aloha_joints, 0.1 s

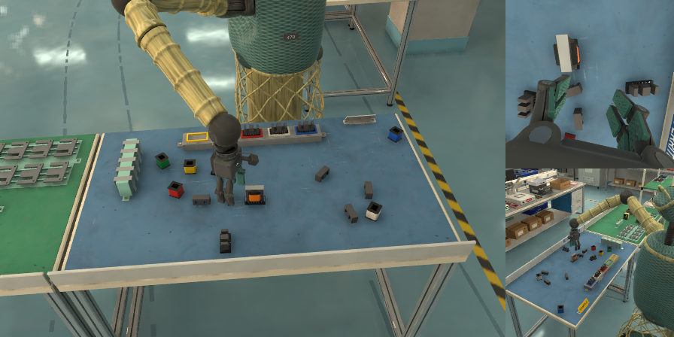R joints 121 38 37 90 -62 -60 -28, 820 -316 98, 0 0 -100, 88 -48 0, 74. Torso joints 613. Base. Camera 1687 -350 1027, -71 8 -70, 15 99 -4
[2.109, 0.663, 0.649, 1.578, -1.088, -1.054, -0.483, 0.66, 0.613, 0.000, 0.000, 0.000]

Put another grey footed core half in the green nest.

[2.041, 0.641, 0.703, 1.443, -1.081, -1.096, -0.713, 0.66, 0.615, 0.000, 0.000, 0.000]
